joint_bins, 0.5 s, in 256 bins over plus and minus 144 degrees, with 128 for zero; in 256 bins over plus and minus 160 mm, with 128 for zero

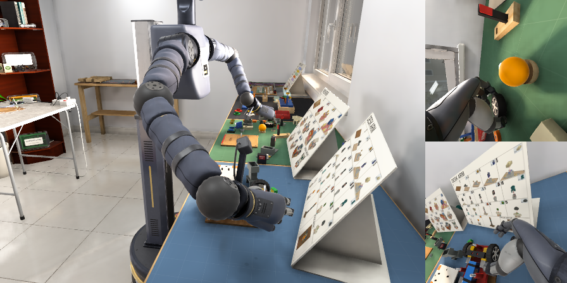R joints 9 73 -22 39 146 -90 -28, 371 -577 868, -14 89 -44, 97 2 -26, 69, tips 15 4 124, 24 88 126, 6 88 125, -10 40 66, -22 39 59. L joints 69 75 -124 122 -9 -69 71, 398 431 765, 12 63 -77, -98 19 0, 31, tips 15 -15 124, 17 -78 125, 6 -44 70, -10 -40 62, -21 -39 56. Torso joints 679. Base. Camera 359 -1178 1216, -16 93 -33, 99 17 0

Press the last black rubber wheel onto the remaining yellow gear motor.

128 128 128 128 128 128 128 184 128 128 128 128 128 128 128 128 128 128 128 128 128 128 128 129 129 128 129 129 128 127 45 128 128 128 128 128 128 128 128 124 128 127 125 128 128 126 128 128 128 128
